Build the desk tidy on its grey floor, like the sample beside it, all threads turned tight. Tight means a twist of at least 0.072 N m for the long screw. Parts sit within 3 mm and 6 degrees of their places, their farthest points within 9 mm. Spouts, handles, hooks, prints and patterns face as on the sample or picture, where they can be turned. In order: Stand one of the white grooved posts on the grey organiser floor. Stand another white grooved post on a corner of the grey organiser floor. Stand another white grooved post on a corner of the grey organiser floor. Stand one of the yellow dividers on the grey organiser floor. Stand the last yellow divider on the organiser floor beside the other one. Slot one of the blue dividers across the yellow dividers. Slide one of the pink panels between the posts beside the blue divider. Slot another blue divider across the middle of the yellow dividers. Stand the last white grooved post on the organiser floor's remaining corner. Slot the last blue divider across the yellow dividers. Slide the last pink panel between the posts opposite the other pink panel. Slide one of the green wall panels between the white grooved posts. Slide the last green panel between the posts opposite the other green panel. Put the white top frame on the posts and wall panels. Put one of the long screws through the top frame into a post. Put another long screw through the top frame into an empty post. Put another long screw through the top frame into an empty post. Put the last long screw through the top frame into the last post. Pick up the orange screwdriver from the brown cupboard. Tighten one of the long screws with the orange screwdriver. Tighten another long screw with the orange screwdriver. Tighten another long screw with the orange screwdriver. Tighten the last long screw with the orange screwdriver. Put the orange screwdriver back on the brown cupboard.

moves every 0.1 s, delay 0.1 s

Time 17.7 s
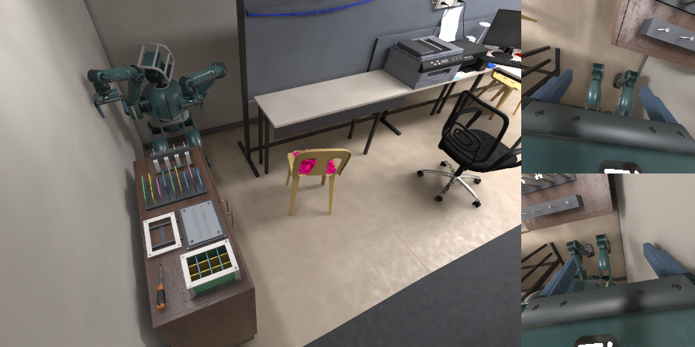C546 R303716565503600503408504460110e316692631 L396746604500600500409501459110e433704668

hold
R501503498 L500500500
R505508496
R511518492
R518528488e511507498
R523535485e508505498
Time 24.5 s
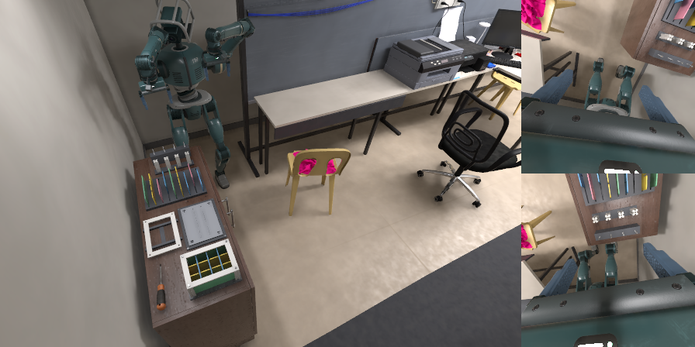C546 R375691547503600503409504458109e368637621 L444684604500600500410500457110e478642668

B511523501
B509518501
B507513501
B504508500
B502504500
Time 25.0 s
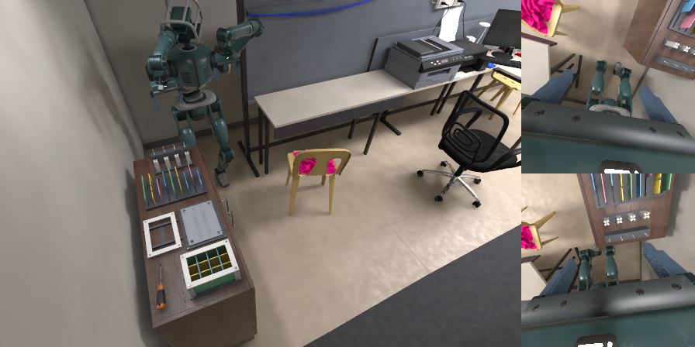C546 R387691547503600503409504458109e381637621 L456684604500600500410500457110e491642669

B501502497
B502504493
B503508488
B505511483
B507514478
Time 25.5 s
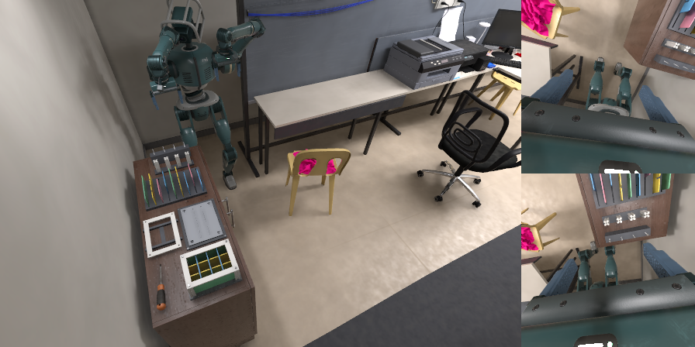C546 R386691547503600503408504460109e383637621 L456684603500600500409501459110e493642667

B509516473
B510519469
B511521465
B513524461
B514527457
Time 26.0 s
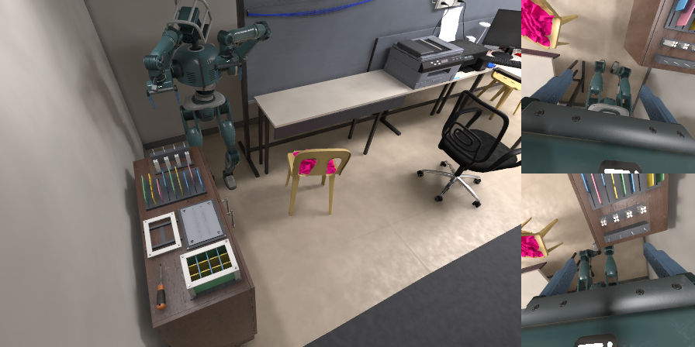C546 R382691547504600503404504471109e386637621 L458684595500600500405501470110e501642655

B515529454
B516530450
B517531447
B518533445
B520535442
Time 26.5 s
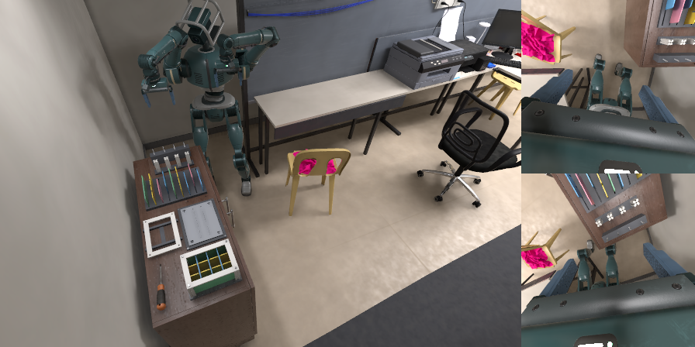C546 R375691548504600502401504489109e393637621 L458684581501600500401501488110e512642633

B521537439
B521537438
B521538437
B521538436
B521538436
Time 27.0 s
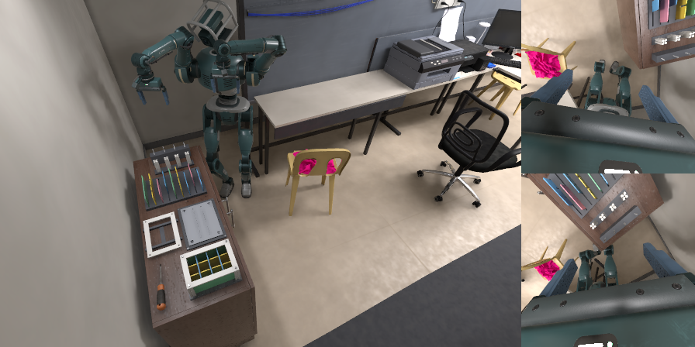C546 R368691551505600501401504510109e401637618 L456684566501600500400501509110e520642603

B521538436
B521539436
B522539436
B521538437
B521536439
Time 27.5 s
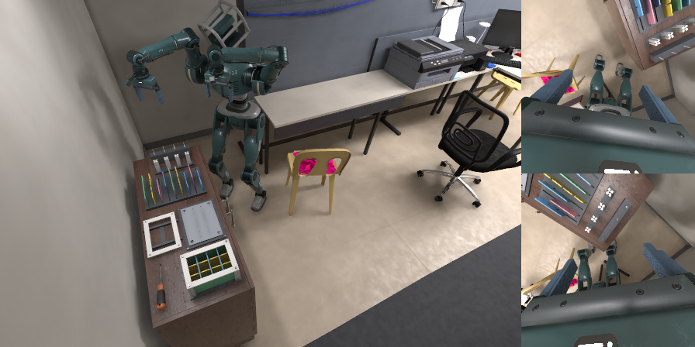C546 R360691557505600500407504536109e409637613 L449684548501600500406501535110e520642571

B520536440
B519535442
B518534444
B517532447
B516530450
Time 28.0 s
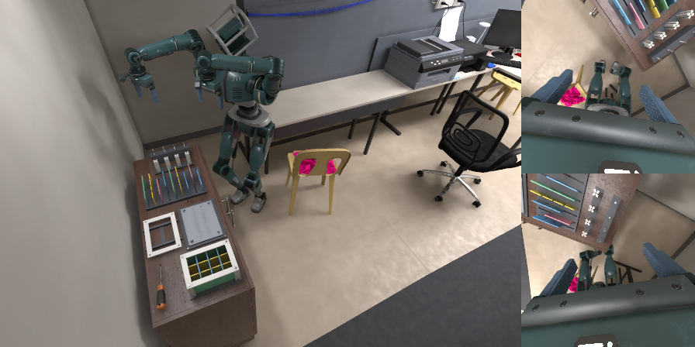C546 R355691563504600499417504555109e415637608 L440684535501600500416501554110e514642541

B515528453
B514526457
B513524461
B512521465
B510519469
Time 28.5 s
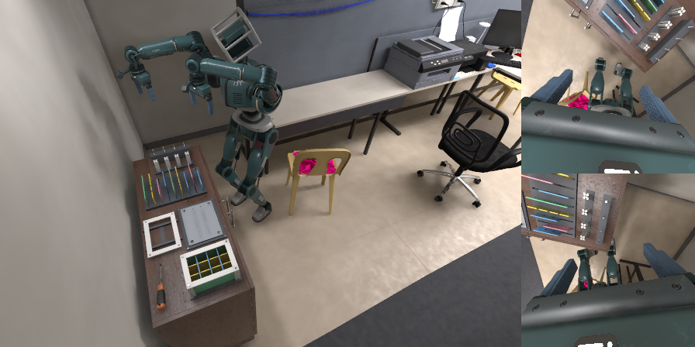C546 R352691568504600498426504567109e418637602 L432684528501600500425501566110e505642520

B508516474
B506513478
B505510483
B504508488
B503505492
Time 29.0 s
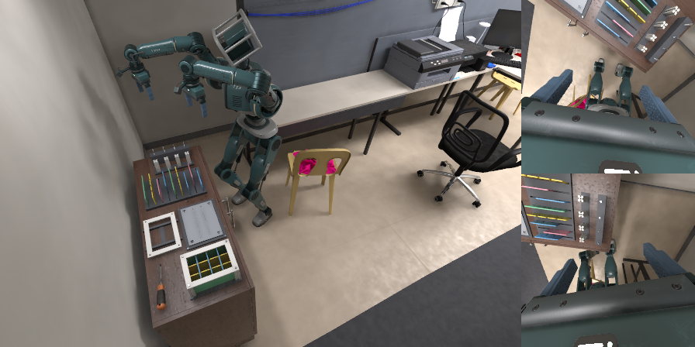C546 R351691571504600498433504574109e420637599 L426684524501600500432501573110e498642509

hold
hold
hold
hold
hold
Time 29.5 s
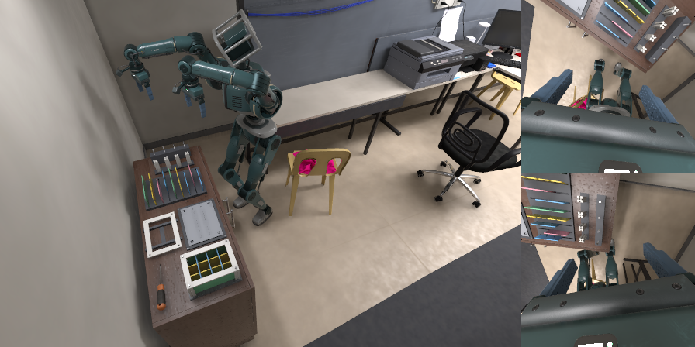C546 R350691572504600498434504575109e420637599 L425684523501600500433501574110e497642508

hold
B503505500
B508513500
B514521500
B518526500
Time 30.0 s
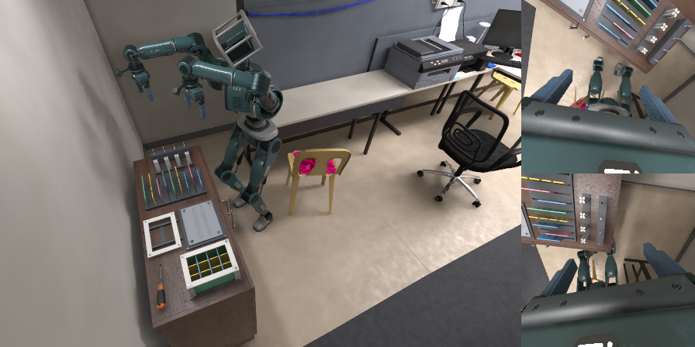C546 R351691570504600497434505575109e420637596 L425683522501600499433501574110e497642505

B520530500
B521531500
B519529500
B516524500
B512518500
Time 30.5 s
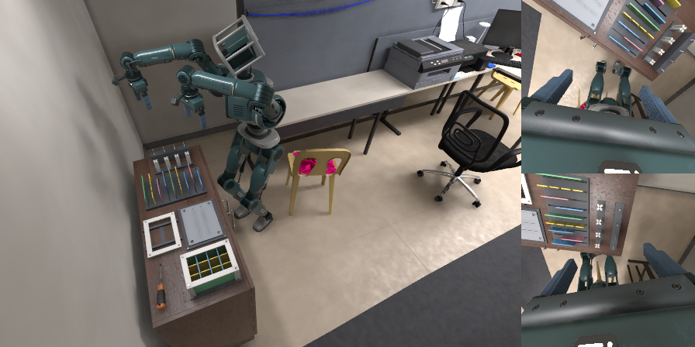C546 R354691549504600498434504575109e423637578 L428684500501600500433500574110e500642487

B506510500
B502504500
B502506500
B505514500
B509523499
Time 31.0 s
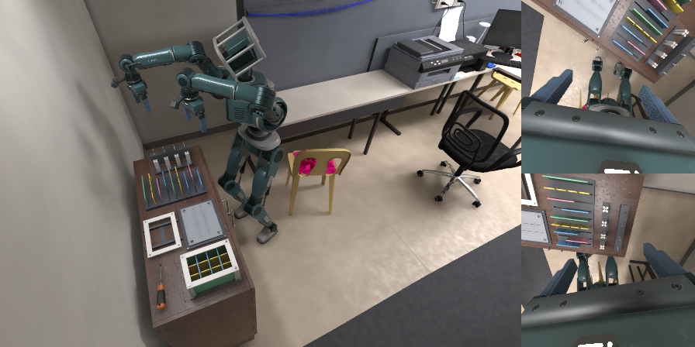C546 R355691544504600497434505575109e424637571 L429683496501600499433501574110e501642480

B511529499
B512532500
B512531500
B511529500
B509525500
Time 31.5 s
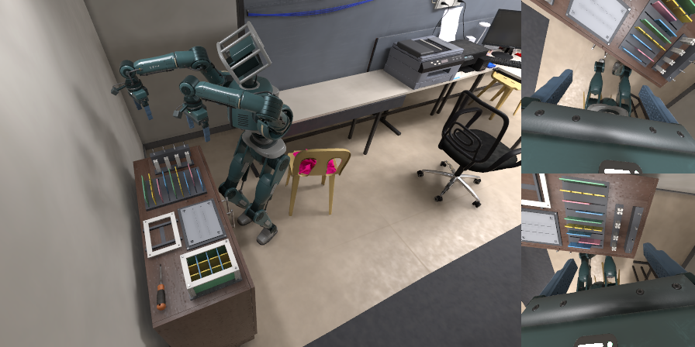C546 R361691528504600498434504575109e430637556 L436684479500600500433500574110e507642465

B507520500
B504512500
B502505500
B501503500
B502507500
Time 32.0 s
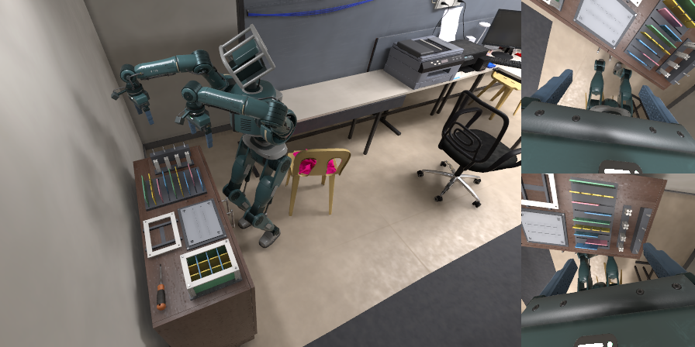C546 R364691520504600498434504575109e433637547 L439684472500600500433500574110e511642456

B504513500
B506519500
B508524499
B509528499
B510531500
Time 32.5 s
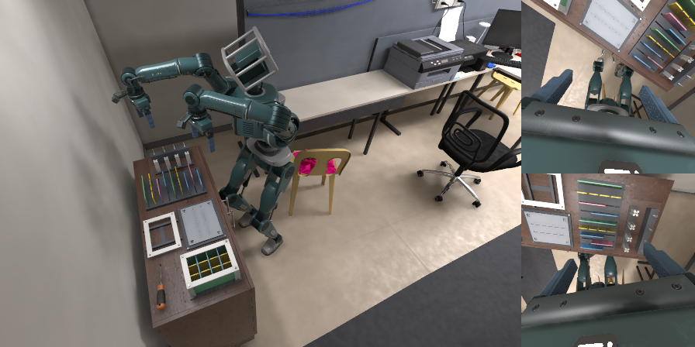C546 R368691512504600498434504575109e437637540 L442684464501600500433501574110e514642449

B511534500
B512536500
B512537500
B512537500
B512536500
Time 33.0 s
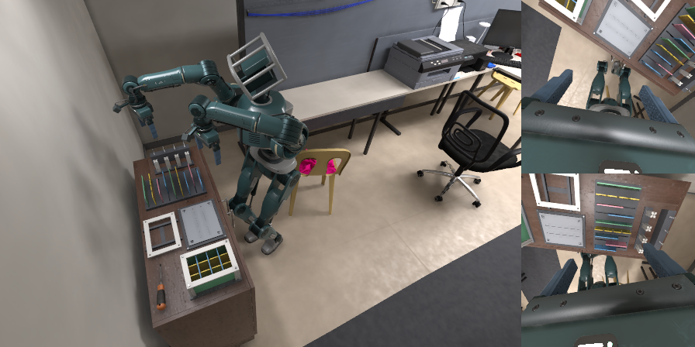C546 R376691494504600498434504575109e444637523 L450684445501600500433501574110e521642431

B511535500
B510533500
B510531499
B509528500
B508524500
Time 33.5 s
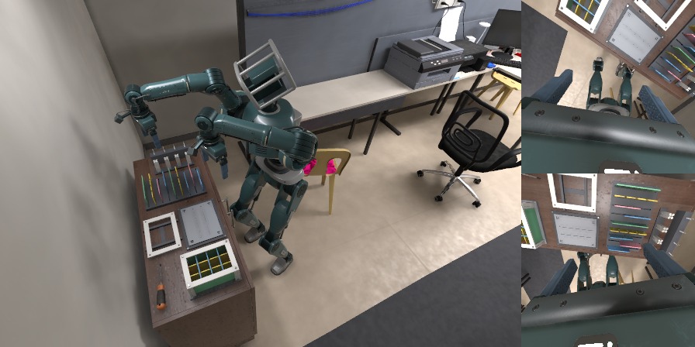C546 R384691477504600498434504575109e452637505 L458684428500600500433500574110e529642413

B506519500
B504514500
B503509500
hold
hold
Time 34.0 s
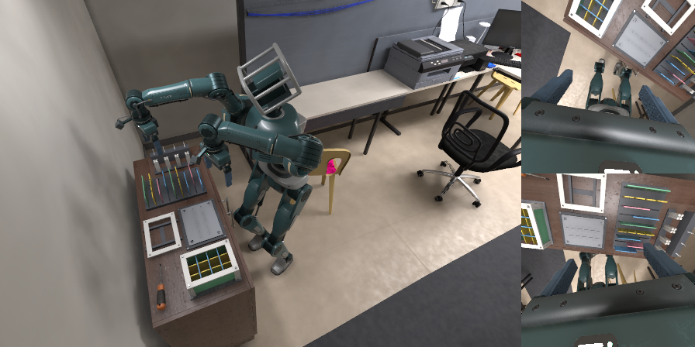C546 R387691469504600498434504575109e456637496 L462684420500600500433500574110e533642404

hold
hold
hold
hold
hold
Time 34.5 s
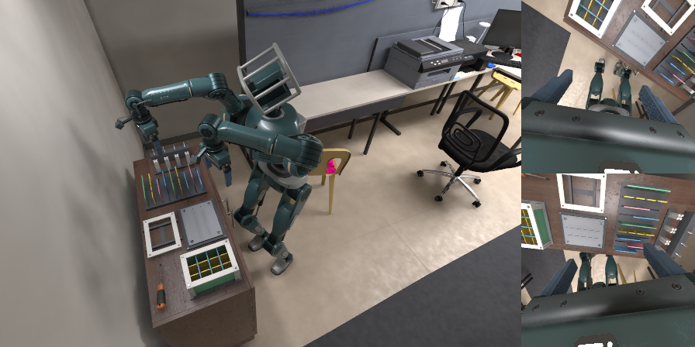C546 R387691469504600498434504575109e456637496 L461684420501600500433500574110e533642404

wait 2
R499501501500501500500
R498502503
R496503506499502500500
R495505508499504500500
R495506509499505501500
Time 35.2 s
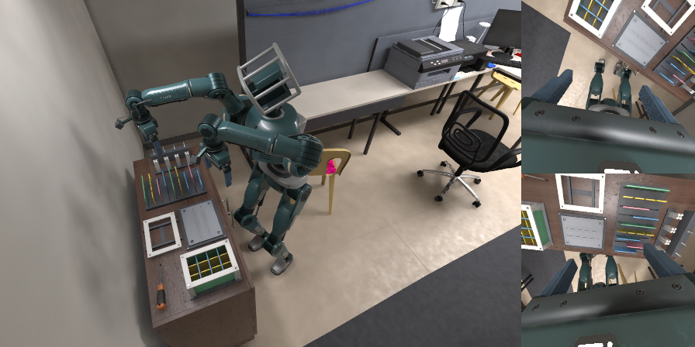C546 R386692470504600497435505576109e456637496 L461684420501600500433500574110e533642404

R494507511500505501500e498497505
R493508513500505501500e496496506
R492510516499506500500e496497505
R492512519499508500500e496498505
R491514522500509500500e495498505
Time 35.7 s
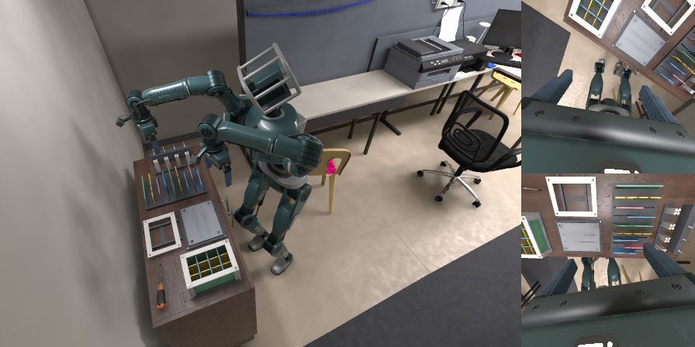C546 R383696477503600496443505582109e455635498 L461684420500600500433500574110e533642404

R491517525501509500500e494498504
R492522531502510499500e492499503
R493526538504512498500e490502501
R495531547507513497500
R498533552509513496500
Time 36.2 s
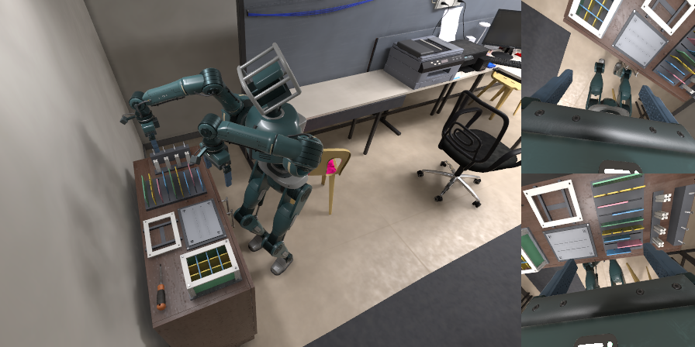C546 R379705490503600497457504590109e450635500 L461684420500600500433500574110e533642404

R501530551511512494500e483515490
R504524548512510493500e483519485
R506520544512508493500e484521484
R508516543512507493500e485522485
R510512541513507493500e485524484
